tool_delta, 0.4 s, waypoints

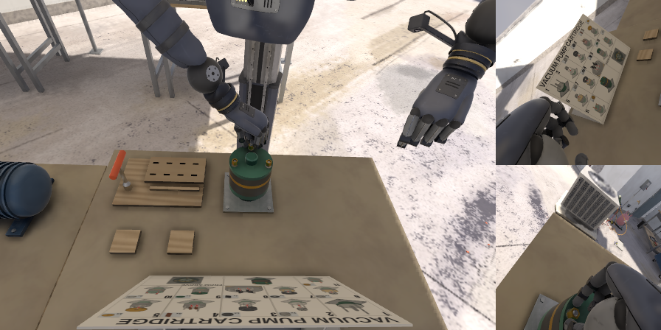R 41 494 511, 3 100 -1, 99 -3 -12, 8, tips 15 30 124, 16 63 125, 7 43 73, -10 40 65, -22 39 57. L 324 340 381, -1 100 -1, 62 1 78, 15, tips 17 -26 106, 17 -68 108, 7 -44 74, -10 -40 66, -21 -39 59. Base. Camera 1490, 5 75 66, 100 -6 0

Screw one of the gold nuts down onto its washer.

R500500499500504403499t500500500i501500500m500500501r500500500l500500501 L500500500500500500501t500501501i500500500m500500500r500501500l500500500 B500500500
